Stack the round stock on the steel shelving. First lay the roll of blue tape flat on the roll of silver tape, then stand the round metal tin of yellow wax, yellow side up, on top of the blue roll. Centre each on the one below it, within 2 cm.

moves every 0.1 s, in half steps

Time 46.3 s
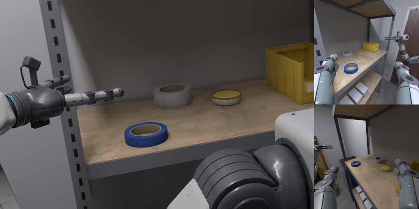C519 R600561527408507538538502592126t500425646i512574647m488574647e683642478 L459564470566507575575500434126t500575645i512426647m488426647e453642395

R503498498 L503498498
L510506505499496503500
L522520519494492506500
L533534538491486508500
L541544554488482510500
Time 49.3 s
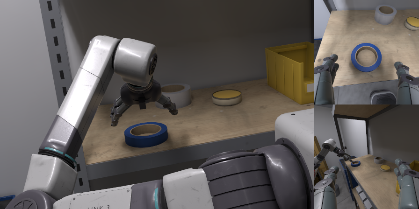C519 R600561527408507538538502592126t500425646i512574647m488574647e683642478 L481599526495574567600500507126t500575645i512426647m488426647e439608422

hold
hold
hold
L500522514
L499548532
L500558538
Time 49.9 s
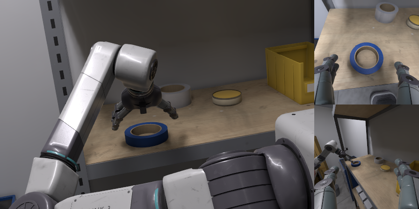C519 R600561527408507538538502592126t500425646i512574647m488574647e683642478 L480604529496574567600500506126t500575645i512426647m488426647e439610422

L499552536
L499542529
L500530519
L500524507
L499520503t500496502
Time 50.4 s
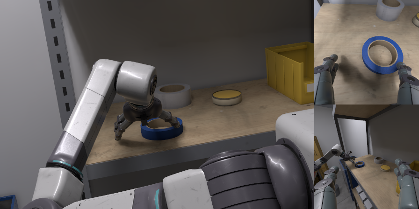C519 R600561527408507538538502592126t500425646i512574647m488574647e683642478 L480612536498573569600497506126t500580643i512426647m488426647e441613423

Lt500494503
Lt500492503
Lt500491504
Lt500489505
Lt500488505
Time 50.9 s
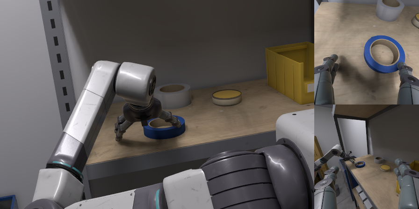C519 R600561527408507538538502592126t500425646i512574647m488574647e683642478 L480613536499573569600496506126t500581643i512426647m488426647e441614424

L499510498t500487505
L500494500497498514500t500487505
L506474501496498517500t500487505
L523458507t500488505
L541452512t500497501
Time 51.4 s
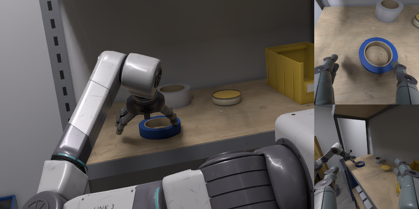C519 R600561527408507538538502592126t500425646i512574647m488574647e683642478 L482608538494574567600502507124t500567648i512426647m488426647e443612430

L553466514t500506498
L552486512t500508497
L534496505
L512498500t500503499
Lt500502499
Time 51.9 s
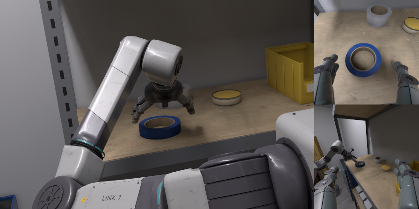C519 R601561527408507538538502592126t500425646i512574647m488574647e683642478 L492604541493574567600503507126t500574646i512426647m488426647e447611439

hold
hold
L498496497
L489488497501500497500
L481480496501500494500
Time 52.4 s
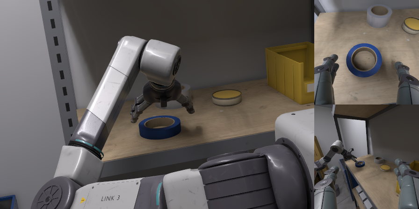C519 R600561527408507538538502592126t500425646i512574647m488574647e683642478 L491604541493574567600502507126t500575645i512426647m488426647e447611438

L483484496
hold
hold
hold
L501518506
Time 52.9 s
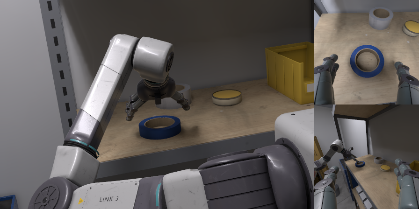C519 R600561527408507538538502592126t500425646i512574647m488574647e683642478 L489602541495574567600501507126t500575645i512426647m488426647e446611437

L501538516e506520499
L501546521501502497500e509526499
L501544521
L499536517500500500500
L499522513
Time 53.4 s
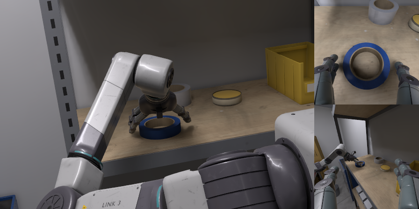C519 R600561527408507538538502592126t500425646i512574647m488574647e683642478 L489613546496574567600500506126t500575645i512426647m488426647e447615437

L500512504
hold
L501498497
hold
Lt500497500i500503500m500503500
Lt500494500i500505500m500505500
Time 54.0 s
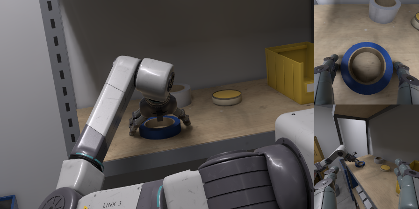C519 R600561527408507538538502592126t500425646i512574647m488574647e683642478 L489615547495574567600500507126t500573645i512428647m488426646e448616437

Li500505500m500506500
Lt500496500i500504500m500506501
Lt500496500i500504500m500507501
Li500504500m500507501
Lt500497500i500504500
L502498499t500498500i500504500m500506501
Lt500498500i500504500m500506501
Lt500497500i500504500m500506501
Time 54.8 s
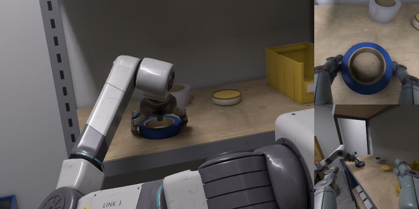C519 R600561527408507538538502592126t500425646i512574647m488574647e683642478 L489615547495574567600500507110t500564646i512439647m488434646e448616437

Li500504500m500506501
Li500504500m500506501
Lt500502500i500499500
Lm500506500
hold
Lm500506501
Lm500507501
hold
hold
Lm500507501
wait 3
Lm500502501
Lt500491501i500505501m500507501
Lt500484502i500510501m500512501
